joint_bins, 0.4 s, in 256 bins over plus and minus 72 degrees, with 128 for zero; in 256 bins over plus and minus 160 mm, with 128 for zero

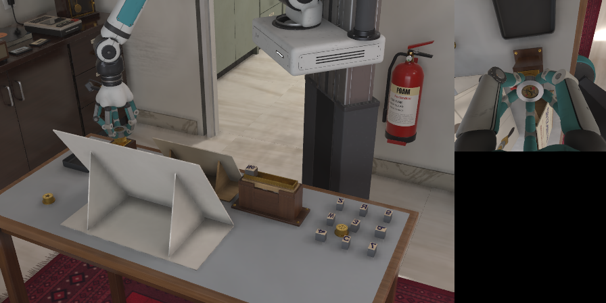R joints 0 50 95 0 36 -165, 622 -2 140, -1 0 -100, -96 27 0, 41, tips 0 -29 146, 27 -8 146, 16 23 146, -17 23 145, -27 -8 146. Torso joints 788. Base. Camera 738 1524 880, -25 -84 -48, -95 30 -3

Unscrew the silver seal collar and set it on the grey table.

125 129 114 128 141 143 42 128 128 128 128 128 128 128 128 128 128 128 128 128 128 128 128 128 128 128
